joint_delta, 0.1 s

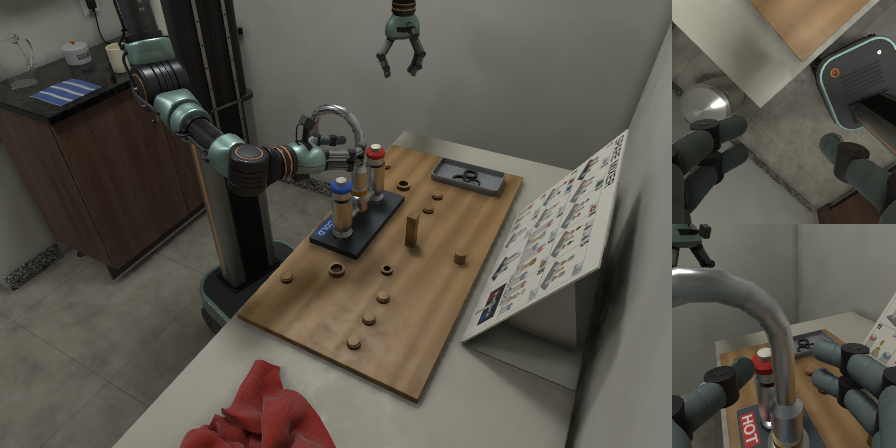R joints 13 6 72 85 -87 -5, 503 -51 225, 7 98 -18, 100 -7 0, 41, tips 0 -30 145, 12 28 146, -12 28 146. L joints -22 51 133 47 -97 94, 301 340 213, -1 0 -100, -48 -88 0, 52, tips 0 35 146, 12 -34 147, -12 -34 147. Torso joints 930. Base. Camera 1106 -640 717, -57 52 -64, 69 73 -3

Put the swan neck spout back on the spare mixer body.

R493549526546486519504t500498500i500502500m500503501 L500500501500500501499t500500500i500500500m500500500 B500500500
